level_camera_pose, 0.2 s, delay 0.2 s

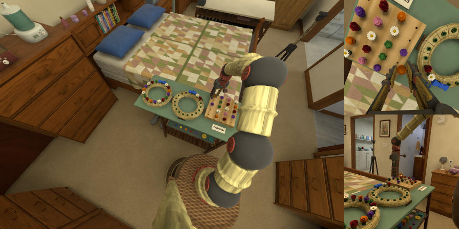R 357 800 577, 0 100 0, -99 0 -13, 29. Base. Camera 1717, 0 90 45, 100 0 0
R589700394500600500401500487029 B500500500

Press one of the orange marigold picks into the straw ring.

R570697389500600499401500483023
